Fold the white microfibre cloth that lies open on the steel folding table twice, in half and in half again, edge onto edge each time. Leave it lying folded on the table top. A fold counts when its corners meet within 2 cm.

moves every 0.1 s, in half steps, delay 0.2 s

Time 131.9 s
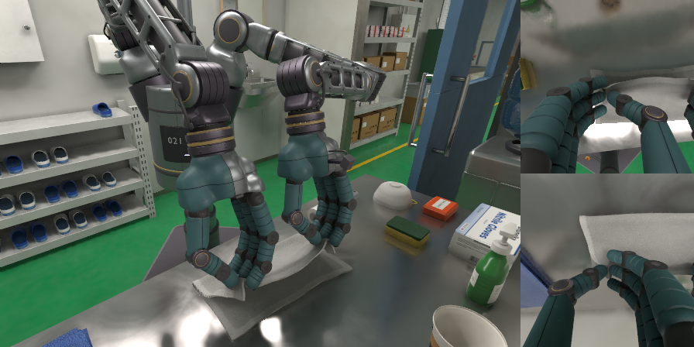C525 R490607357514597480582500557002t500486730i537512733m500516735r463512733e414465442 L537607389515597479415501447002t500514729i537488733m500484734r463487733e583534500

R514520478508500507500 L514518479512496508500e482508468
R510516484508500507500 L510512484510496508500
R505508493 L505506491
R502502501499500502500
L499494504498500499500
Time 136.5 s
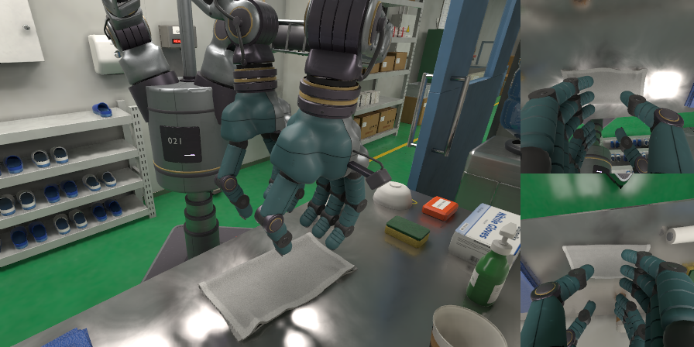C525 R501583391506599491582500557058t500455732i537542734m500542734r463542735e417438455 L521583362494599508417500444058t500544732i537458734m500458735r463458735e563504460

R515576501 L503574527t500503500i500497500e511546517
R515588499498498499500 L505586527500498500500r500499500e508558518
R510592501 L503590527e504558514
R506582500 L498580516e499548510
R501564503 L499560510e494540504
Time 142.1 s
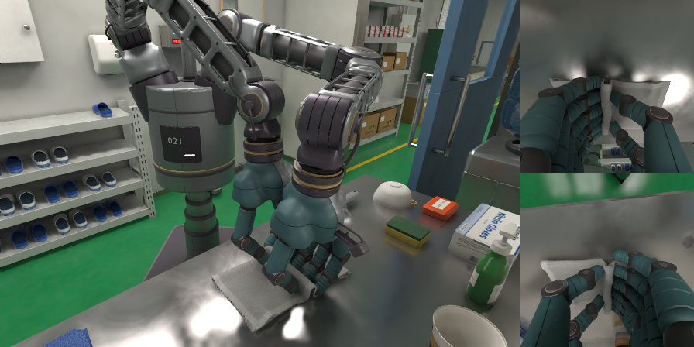C525 R506617391506599492582500558016t500479728i537524732m500524732r463524732e428462448 L522617369496600509418502442015t500520728i537478732m500477732r463478733e565521465

R495506502t500503500i500497501m500497500r500497500 Li500502501m500503500
Rt500504500m500496500 L497504501t500497500r500502500
Rt500504499i500497500r500497500 Li500502501m500504500r500502500
Rt500505499i500497500m500495500 Lt500496500r500502500
Ri500497500r500497500 Lt500496499m500504500r500503500
Rt500505499m500495499 Lt500495498i500502500m500505499
R495506502i500498500 L497502501t500496499
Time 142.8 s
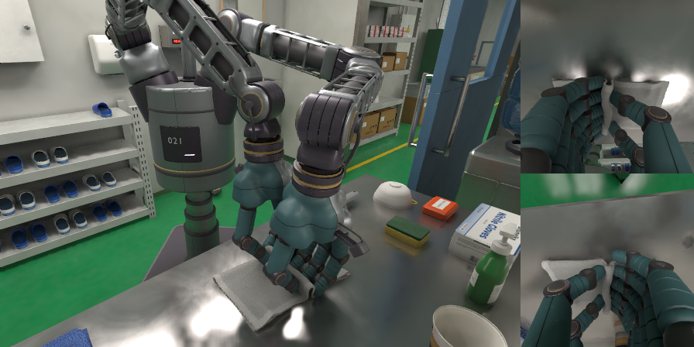C525 R506617391506599492582500558012t500482728i537519732m500522733r463520733e428462448 L522617369496600509418502442012t500518728i537482732m500478733r463481733e565521465

R495496502t500503499i500499500m500495499 L497494503t500497500i500501501
R495482502 L497480503t500498500i500500501m500504500
R499460504t500502500 L499458504
R504436506m500495499 L502434507m500505499e504476499
R514412514 L514410514m500505499r500501500e513466507
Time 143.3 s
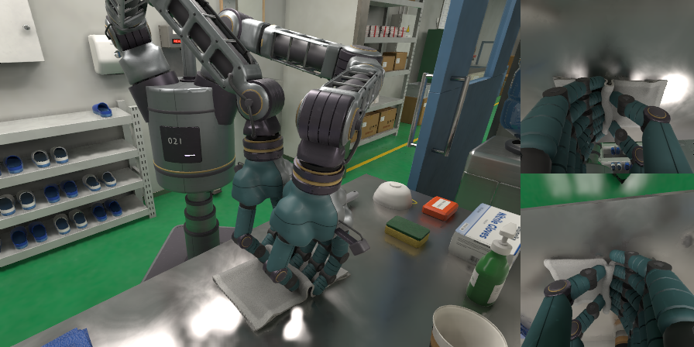C525 R505614391506599491582500558012t500482729i537517732m500522734r463518733e427458449 L522613369495599509418501442012t500518729i537483733m500478734r463483733e566518466

R524400521t500500501i500502501m500497500r500501501 L526398522e521454514
R538398535t500501500i500501501m500496500r500500501 L542396532e527454525
R553402542t500503499i500500501m500496499 L554402540e531454532
R565414549t500505498i500499500m500495498r500498499 L566414547e535454540
R572434555r500498499e526504516 L572432553e536444549
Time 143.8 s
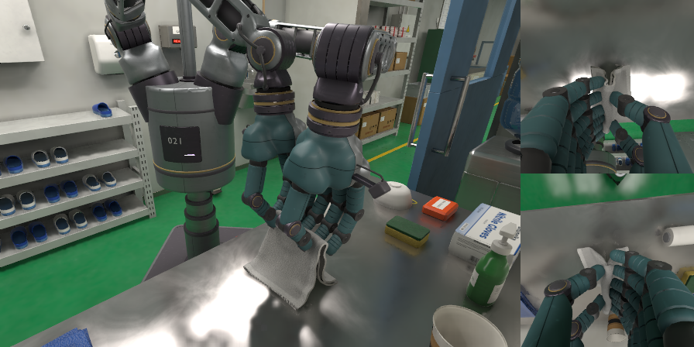C525 R513591396507599491582500558013t500480731i537518733m500521735r463519734e426446454 L529590374496600508418501442011t500518729i537483733m500479734r463483733e572509471

R573458558i500499500m500495499e553502525 L574454554e536442553
R570476553i500499500 L573472551e531462551
R560498547 L560496547
R537512532 L538508530
R504518508504500495500 L504516506506500496500t500498500
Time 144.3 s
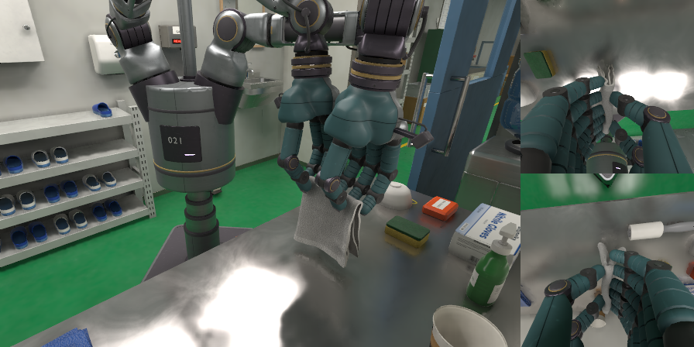C525 R533579411505599491582501558012t500481730i537517733m500521735r463517733e439442464 L550578389495600508418501442011t500518729i537483733m500479734r463483733e585494489

R477522488506498489500 L479522488508500490500
R455526471510498484500e474516472 L457526472509500486500e460514428
R443526465510500482500t500504499e428526445 L445526463510500484500t500497499i500501500r500501500e448516414
R433524457510500483500 L434524458510500483500
R419522446512502483500 L421520448510500482500t500496499
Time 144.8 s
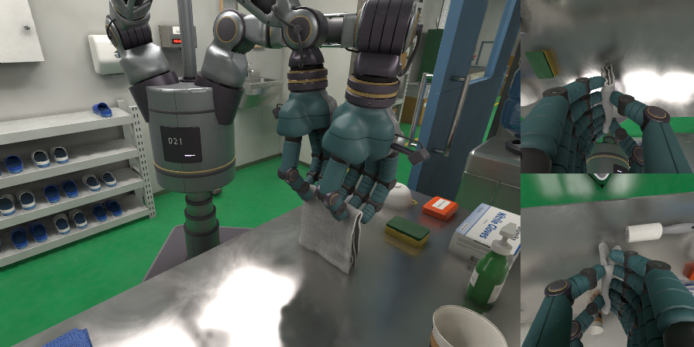C525 R528586407513599497581491558011t500481730i537517733m500521735r463517733e431445458 L545586386502599515419510442011t500519730i537483733m500479734r463483733e578497478

R418524445513500481500i500499500r500499500 L417524447510500483500
R418528443513500481500e439536461 L420526446509502482500r500501500e395492395
R420534446512500483500t500504499r500498500e404570447 L421534448509502482500i500501500m500505499e387482400
R425538448510502484500m500495499 L426538450506500483500r500502500
R420552444510502484500 L428548451505500485500
